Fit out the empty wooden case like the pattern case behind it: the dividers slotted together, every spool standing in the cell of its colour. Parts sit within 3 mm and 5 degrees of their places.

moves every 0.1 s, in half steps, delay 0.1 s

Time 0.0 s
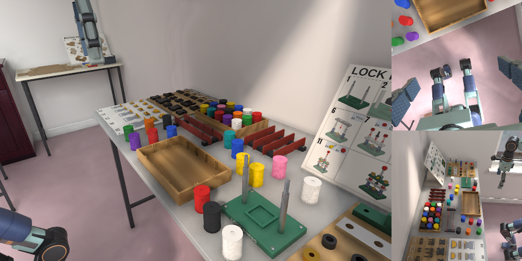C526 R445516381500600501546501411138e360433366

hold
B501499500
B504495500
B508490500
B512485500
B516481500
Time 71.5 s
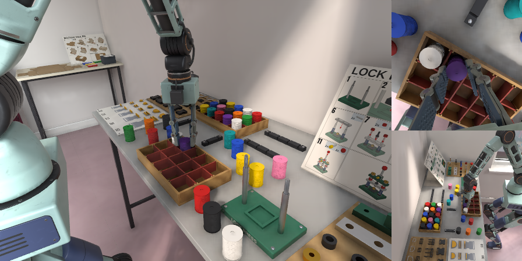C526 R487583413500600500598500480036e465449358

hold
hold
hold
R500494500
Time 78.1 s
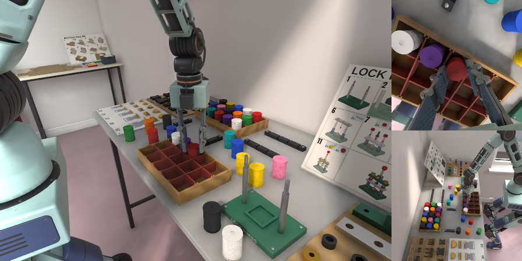C526 R494583403500600500598500481036e467448351

hold
R500500500
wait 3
R500500500500500500511
hold
hold
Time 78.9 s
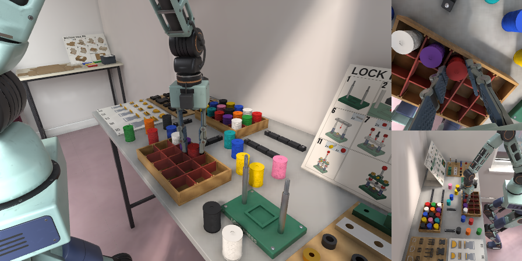C526 R494583403500600500598500481041e466448351

hold
R500494500
R502482501
R507466504500500500509
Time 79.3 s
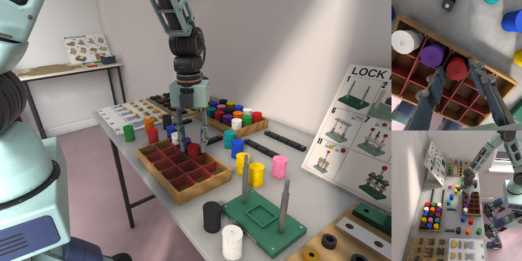C526 R494582403500600500598500480047e466448350

R518450514
R534448526
R556462544
R572482557
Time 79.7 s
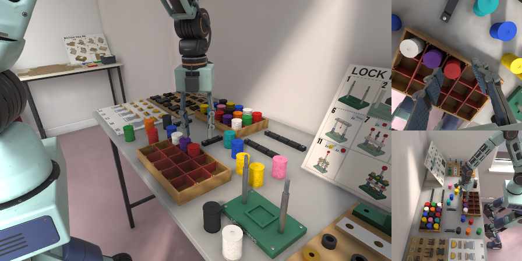C526 R499572407500600500598500480056e464446348

R580496563
R577506561
R570516556
R556524544
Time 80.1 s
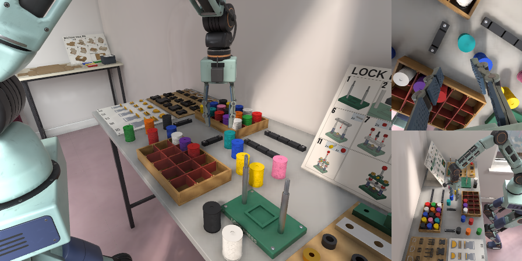C526 R516571420499600500598501481056e474455356

R534528526
R516524513
R504512505
hold
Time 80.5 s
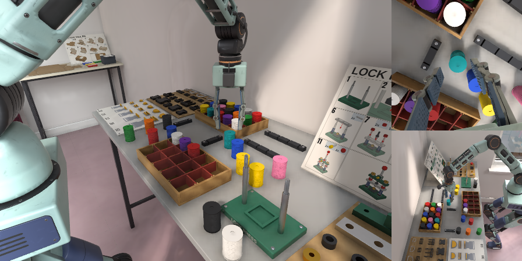C526 R522576426499600500598501481056e481464361

hold
hold
R503518499
R504536500498500499500
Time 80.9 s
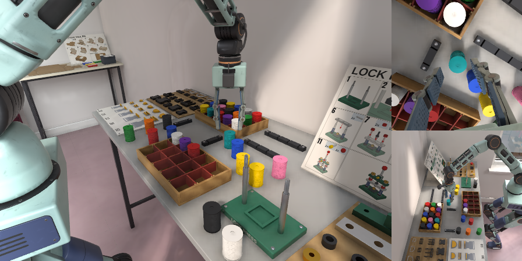C526 R522576425500600500598500481056e481464361

R504540502
R501532503
R498518499
hold
